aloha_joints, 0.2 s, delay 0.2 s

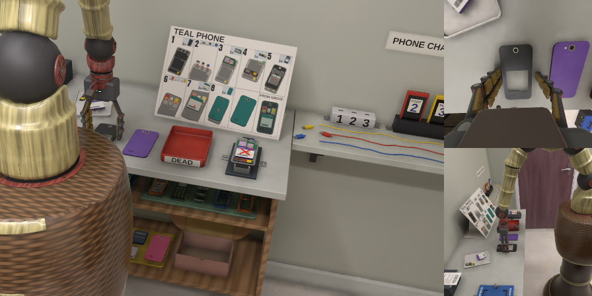R joints -9 30 42 89 0 18 7, 543 86 20, 1 0 -100, 4 -100 0, 83. Torso joints 373. Base. Camera -696 -459 831, 84 12 -53, 20 -98 9
[-0.165, 0.527, 0.727, 1.554, 0.003, 0.323, 0.123, 0.63, 0.373, 0.000, 0.000, 0.000]

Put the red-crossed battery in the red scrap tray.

[-0.155, 0.478, 0.716, 1.585, 0.002, 0.352, 0.113, 0.63, 0.373, 0.000, 0.000, 0.000]
